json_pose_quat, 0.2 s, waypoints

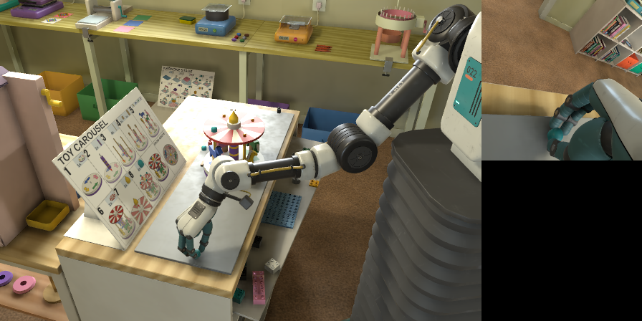R 611 -108 829, 4 2 -100, 82 57 4, 11, tips 15 33 125, 24 59 126, 6 59 126, -9 40 59, -21 40 54. Base. Camera 601 655 1652, -11 -81 -58, -99 13 0
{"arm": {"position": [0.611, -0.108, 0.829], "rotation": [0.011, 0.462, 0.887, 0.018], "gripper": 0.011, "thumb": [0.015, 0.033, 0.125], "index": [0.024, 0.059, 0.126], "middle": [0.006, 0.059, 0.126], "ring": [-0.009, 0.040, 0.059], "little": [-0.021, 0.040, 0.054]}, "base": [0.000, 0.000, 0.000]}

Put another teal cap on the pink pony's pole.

{"arm": {"position": [0.608, -0.125, 0.856], "rotation": [0.012, 0.462, 0.887, 0.018], "gripper": 0.000, "thumb": [0.015, 0.043, 0.122], "index": [0.023, 0.054, 0.124], "middle": [0.006, 0.055, 0.124], "ring": [-0.010, 0.040, 0.058], "little": [-0.021, 0.041, 0.052]}, "base": [0.000, 0.000, 0.001]}
